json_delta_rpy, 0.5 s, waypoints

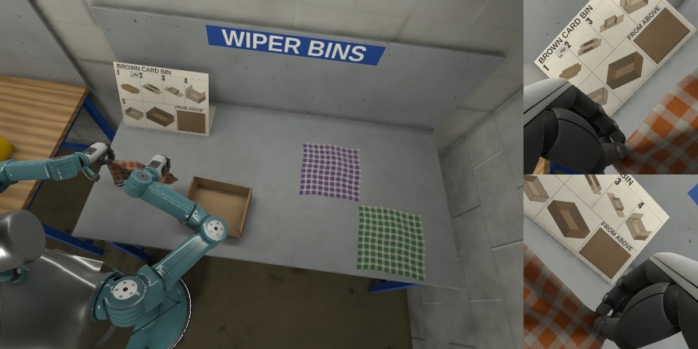R 529 -114 987, 17 0 -99, 99 -1 17, 0, tips 17 42 123, 22 56 124, 4 53 123. L 531 110 986, 17 0 -99, -99 1 -17, 0, tips 15 -43 123, 20 -55 125, 4 -55 124. Base. Camera 110 -547 1978, 44 5 -90, 20 -98 5

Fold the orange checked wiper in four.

{"right": {"position": {"x": -45.8, "y": -0.1, "z": -1.0}, "rotation": {"roll": -0.5, "pitch": 0.1, "yaw": -0.1}, "thumb": {"thumb_x": 1.2, "thumb_y": 15.1, "thumb_z": -6.1}, "index": {"index_x": -1.7, "index_y": -11.1, "index_z": -4.3}, "middle": {"middle_x": 0.2, "middle_y": -2.1, "middle_z": -1.0}}, "left": {"position": {"x": -45.8, "y": 0.4, "z": -0.8}, "rotation": {"roll": 0.5, "pitch": 0.0, "yaw": 0.1}, "thumb": {"thumb_x": 2.2, "thumb_y": -14.2, "thumb_z": -6.2}, "index": {"index_x": -0.1, "index_y": 12.1, "index_z": -5.0}, "middle": {"middle_x": 0.4, "middle_y": 4.3, "middle_z": -2.1}}, "base": {"forward": 0.0, "left": 0.1, "turn_left": 0.0}}
